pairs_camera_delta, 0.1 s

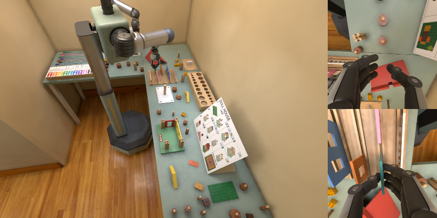R -84 -425 1551, -2 63 78, -99 11 -12, 0, tips 0 -9 145, 23 9 146, 0 8 147, -23 8 146. L -258 -616 1576, -1 63 78, -14 -77 62, 20, tips 0 19 145, 23 -18 147, 0 -18 147, -23 -18 147. Base. Camera 1035, 2 -63 -78

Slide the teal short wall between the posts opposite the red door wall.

R: position x=+5 y=-26 z=-37 rotation rx=+0.0 ry=+0.0 rz=-0.1 thumb thumb_x=+0 thumb_y=+25 thumb_z=-15 index index_x=+0 index_y=-13 index_z=-6 middle middle_x=+0 middle_y=-16 middle_z=-7 ring ring_x=+0 ring_y=-13 ring_z=-6 | L: position x=+0 y=+0 z=+0 grip=+1 thumb thumb_x=+0 thumb_y=+0 thumb_z=+0 index index_x=+0 index_y=+0 index_z=+0 middle middle_x=+0 middle_y=-1 middle_z=+0 ring ring_x=+0 ring_y=+0 ring_z=+0 | base forward=+0 left=+0 turn_left=+0.0
